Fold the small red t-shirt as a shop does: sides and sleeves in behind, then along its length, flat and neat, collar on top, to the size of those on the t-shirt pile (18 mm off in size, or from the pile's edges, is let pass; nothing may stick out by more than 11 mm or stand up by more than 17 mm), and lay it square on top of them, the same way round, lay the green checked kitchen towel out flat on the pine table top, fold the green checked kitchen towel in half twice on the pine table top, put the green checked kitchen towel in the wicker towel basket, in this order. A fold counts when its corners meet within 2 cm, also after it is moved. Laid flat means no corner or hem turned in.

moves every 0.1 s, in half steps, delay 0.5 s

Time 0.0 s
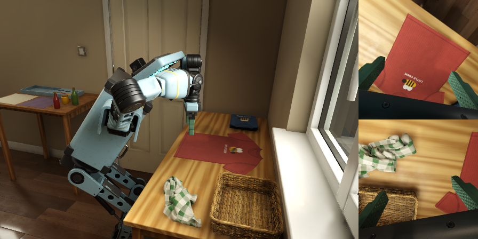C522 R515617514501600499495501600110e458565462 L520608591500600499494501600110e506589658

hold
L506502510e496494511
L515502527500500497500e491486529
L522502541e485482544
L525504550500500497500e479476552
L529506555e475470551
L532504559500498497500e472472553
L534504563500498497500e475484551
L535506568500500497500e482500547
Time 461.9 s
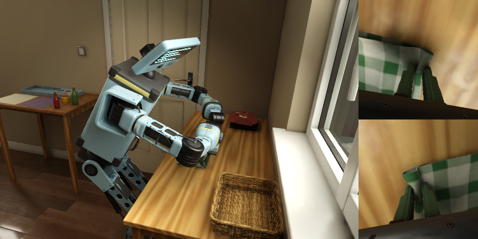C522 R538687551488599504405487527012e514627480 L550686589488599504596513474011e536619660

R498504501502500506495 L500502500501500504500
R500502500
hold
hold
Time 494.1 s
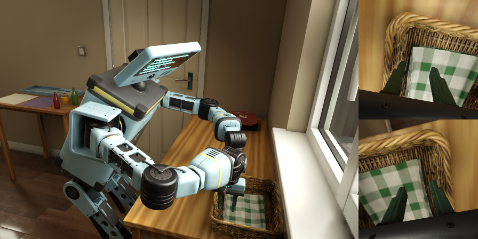C522 R548667445500600500404500526040e488609399 L560667486500600500596500473040e540607560

R448488510 L451486529
R445492513500500500510 L447492530500500503510
R447496512 L448496526
R454498511e483492486 L456498522
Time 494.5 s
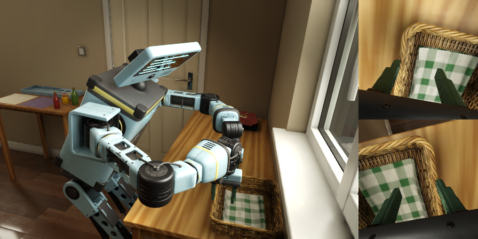C522 R542659446501600500404500526060e485606396 L554659491501600500596499473060e542603566

R473500505e491494492 L472498514e500494513
L491500505
hold
hold
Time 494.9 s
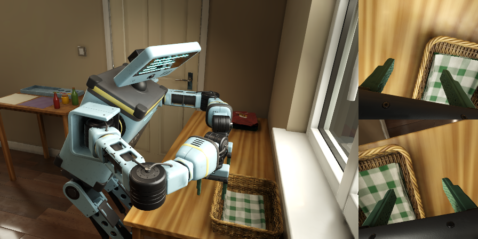C522 R531657449501600500404501527080e480606392 L543656497500600499596500473080e543603574

hold
hold
L499498498
R500500500
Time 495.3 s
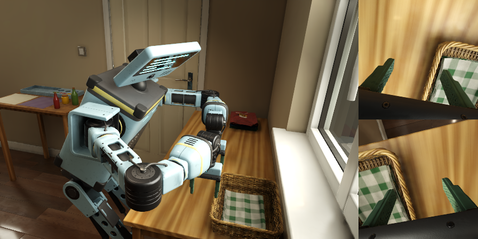C522 R527657449500600500404500527080e479605391 L540656499500600500596500473080e543602575

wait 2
R487494503500500500507 L488496508500500500507
R472490508500500500514 L475490517500500500514
R462486509 L466484524
R457482511500500500507 L461484528500500500507
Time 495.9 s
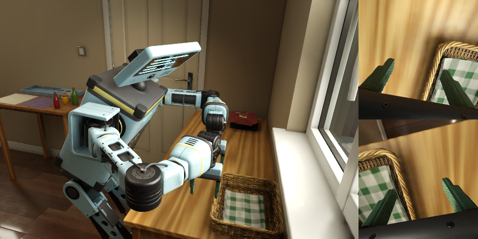C522 R527657449500600500404500527080e479605391 L540656498500600500596500473080e543602575

R455482512 L461484528
R457484511500500500507 L461484528500500500507
R461486510 L466486524
R467488507 L472488519
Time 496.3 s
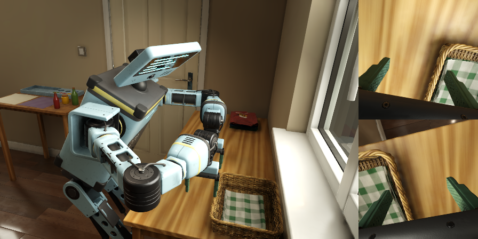C522 R522655451500600500404500527094e477604389 L535654502500600500596500473094e543601578

R483492504 L484492512
hold
hold
hold
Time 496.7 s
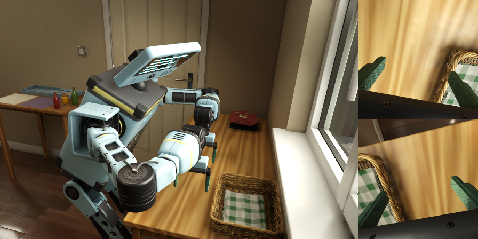C522 R513651453501600500404501527108e474603388 L527651508500600499596499473108e543600583

hold
hold
hold
hold
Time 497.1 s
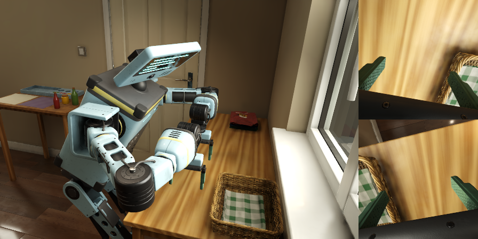C522 R511650454501600500404500527108e474603387 L525650509500600499596500473108e543600583

hold
hold
hold
hold
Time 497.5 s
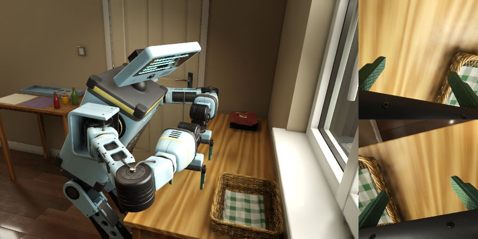C522 R511650454500600500404500527108e474603387 L525650509500600499596500473108e543600583

hold
hold
hold
hold
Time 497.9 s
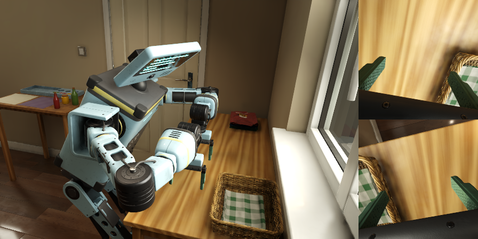C522 R511650454500600500404500527108e474603387 L525650509500600499596500473108e543600583

done
